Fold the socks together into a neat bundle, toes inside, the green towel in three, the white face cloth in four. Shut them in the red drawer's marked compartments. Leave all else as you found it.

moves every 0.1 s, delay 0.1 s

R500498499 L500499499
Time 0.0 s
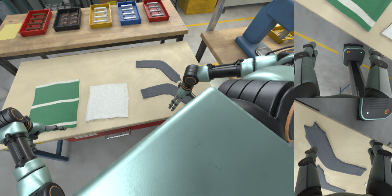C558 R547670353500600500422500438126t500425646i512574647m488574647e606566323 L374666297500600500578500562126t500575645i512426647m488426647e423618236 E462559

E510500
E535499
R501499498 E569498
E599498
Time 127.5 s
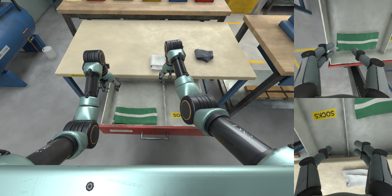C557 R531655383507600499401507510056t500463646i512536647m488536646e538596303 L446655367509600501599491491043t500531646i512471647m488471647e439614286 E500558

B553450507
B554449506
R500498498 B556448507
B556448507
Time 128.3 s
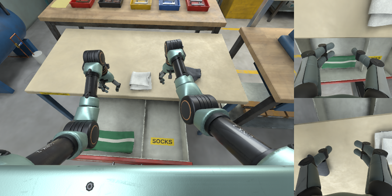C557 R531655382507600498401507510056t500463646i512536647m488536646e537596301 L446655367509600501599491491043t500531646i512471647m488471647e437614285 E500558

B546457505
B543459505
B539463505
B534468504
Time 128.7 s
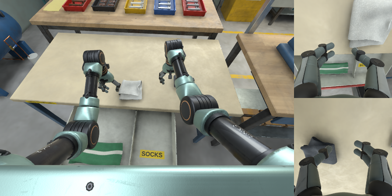C557 R531655382507600498401507510056t500463646i512536647m488536646e538596302 L446655367509600501599491491043t500531646i512471647m488471647e438614286 E500558

B529473503
B523478503
B517484503
B512489502
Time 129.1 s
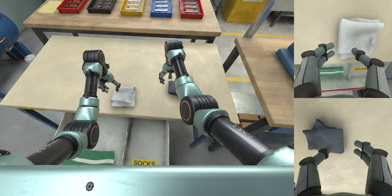C558 R531655382507600498401507510056t500463646i512536647m488536646e538597302 L446655366509600501599491491043t500531646i512471647m488471647e439614286 E500558

hold
hold
hold
hold
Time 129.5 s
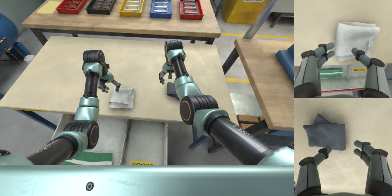C557 R531655382507600499401507510056t500463646i512536647m488536646e540597304 L446655366509600501599491491043t500531646i512471647m488471647e440614287 E500558

hold
hold
hold
hold
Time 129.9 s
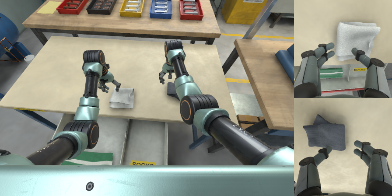C557 R531655383507600499401507510056t500463646i512536647m488536646e540596304 L446655367509600501599491491043t500531646i512471647m488471647e440614288 E500558

hold
hold
hold
R501502498 L500502499
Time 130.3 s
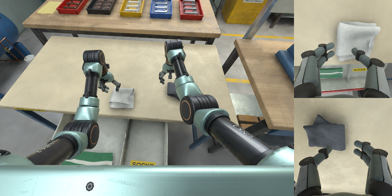C557 R531655383507600499401507510056t500463646i512536647m488536646e540596304 L446655367509600501599491491043t500531646i512471647m488471647e440614288 E500558

R503512497 L498513497500502501500
R505523495 L496524495499504501500
R505529494 L495529495499504501500
R505528495501500500500 L495528496499503501500
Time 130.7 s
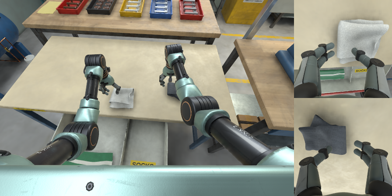C557 R532662382507600498401507510056t500463646i512536647m488536646e541597304 L445662366508600500599492487043t500531646i512471647m488471647e440615287 E500558

R504519496 L496522496500503501500
R503506496 L497514497
R501498497 L498508497500501500500
R500498498 L499505498
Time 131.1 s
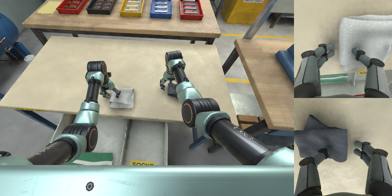C557 R534668380507600499401507510056t500463646i512536647m488536646e542599303 L443670365507600499598493484043t500531646i512471647m488471647e439616286 E500558

R500501499
R500502499
R501503499
R501502499t500501500i500499500 L500502498i500501500m500501500
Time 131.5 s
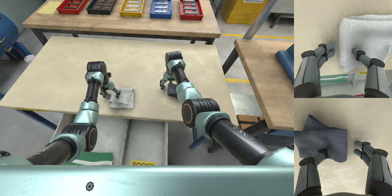C557 R534669381507600499401507510056t500463646i512536647m488536646e542599303 L443671365508600499598492484043t500531645i512471647m488471647e438616286 E500558

R502502499t500506499i500496500m500496500 L501502498t500495499i500504499m500505499
R503501499t500505500i500495500m500495500 L502502497t500495500i500504500m500504500
R504501498m500495500 L503502497m500503499
R503500498t500503500m500498500 Lt500500501i500500501m500501500
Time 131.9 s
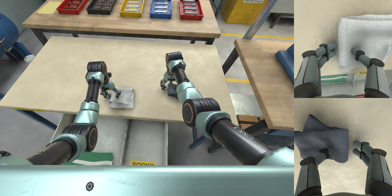C557 R534670381507600499401507510048t500467645i512532647m488532646e542599303 L444671365508600499598492484037t500528645i512474646m488474646e439616286 E500558

R503501498t500501500 L502502498t500500501i500501500
R504501498t500505500i500495500m500495500 L502502498t500496499i500504499m500504500
R504501498i500495500 L503502497t500496501i500505500
R505500498t500504500i500495500m500495500 L503502497i500505500m500504500
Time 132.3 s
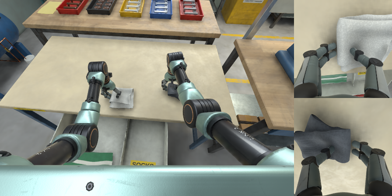C557 R536670381507600499401507510041t500471645i512529647m488529647e543600303 L445670365508600499598492484032t500526645i512476646m488476646e440616286 E500558

R504501498t500504500i500495500m500495500 L503502497t500497501i500504501m500504501
R504501498t500504500i500495500m500495500 L503503497t500496500i500505500m500504500
R504502498t500503501i500495500m500495500 L503503497t500495500m500505500
R505502498t500503501i500495500m500495500 L503503497i500505500m500505500
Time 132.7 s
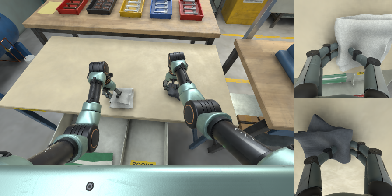C557 R537670381507600499401507510030t500476645i512524647m488523647e543600303 L446670365508600499598492484023t500521645i512481647m488481647e440616286 E500558

R505502498t500504501i500494500m500495500 L503502497t500496501
R505502498t500504500i500494500m500495500 L503503497t500496501i500506500m500505500
R505503498t500504500i500494500m500495500 L504503497t500496500
R505503498t500504501i500494500m500495500 L504503497t500495500i500506499m500506499
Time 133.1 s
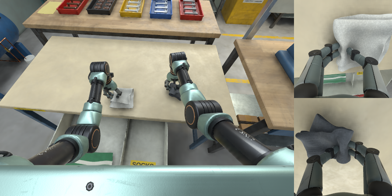C557 R539670381507600499401507510021t500481645i512519647m488519647e544601303 L447670365508600499598492484016t500517646i512484647m488484647e441616286 E500558

R506503498t500504501i500493500m500494500 L505503497t500494498i500506498m500505498
R506503498t500505500i500493499m500494499 L505503498t500489495i500511496m500510496
Rt500506500i500492499m500493500 Lt500484493i500515494m500514495
R503503498t500501499i500496498m500493499
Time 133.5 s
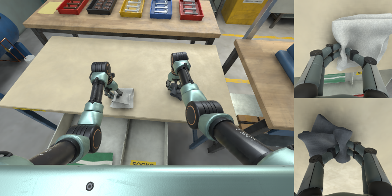C557 R541669381507600500401507510014t500485646i512516648m488515647e546601303 L448670365508600499598492484008t500513644i512488646m488488646e443616286 E500558

hold
Rm500492499
Ri500498499
Rt500501500m500493499
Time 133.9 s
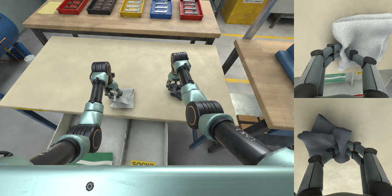C557 R541669381507600500401507510013t500483646i512515647m488511648e546601302 L448670365507600499598492484006t500512644i512490646m488489646e443616286 E500558

Rt500503499i500497499m500495498 L501502499
Rt500510496i500492497m500491496
Rt500516493i500487495m500487493
Rt500517493i500487495m500486493
Rt500515494m500487494
